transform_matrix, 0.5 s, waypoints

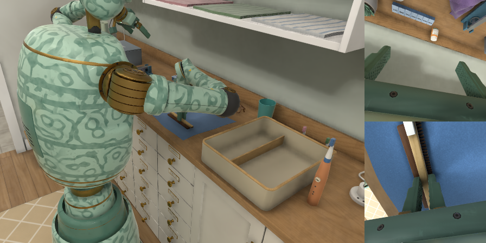R 427 -4 23, -5 0 -100, 100 -1 -5, 12. L 416 333 311, 70 14 -70, -21 98 0, 110. Base. Camera -200 -851 600, 52 70 -49, 81 -58 3
right matrix: 0.007 0.999 -0.049 0.427 1.000 -0.007 0.002 -0.004 0.001 -0.049 -0.999 0.023; gripper: 0.012
left matrix: -0.682 -0.206 0.702 0.416 -0.147 0.978 0.145 0.333 -0.716 -0.005 -0.698 0.311; gripper: 0.110
base: 0.000 0.000 0.000

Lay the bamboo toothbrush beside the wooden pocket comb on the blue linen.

right matrix: 0.007 0.999 -0.049 0.427 1.000 -0.007 0.001 -0.005 0.000 -0.049 -0.999 0.024; gripper: 0.027
left matrix: -0.682 -0.206 0.702 0.416 -0.147 0.978 0.145 0.332 -0.716 -0.005 -0.698 0.311
